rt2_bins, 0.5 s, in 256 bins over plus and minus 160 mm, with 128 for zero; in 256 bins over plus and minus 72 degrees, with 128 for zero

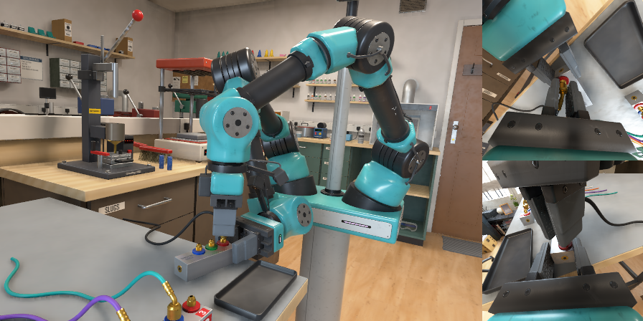R 694 -9 23, 96 -24 -12, -24 -97 0, 35. L 704 -19 63, 1 0 -100, 83 56 0, 15. Camera 1176 273 268, -86 -48 -15, -50 87 6

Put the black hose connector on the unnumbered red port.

0 128 128 128 128 128 128 254 127 128 124 128 128 89 233
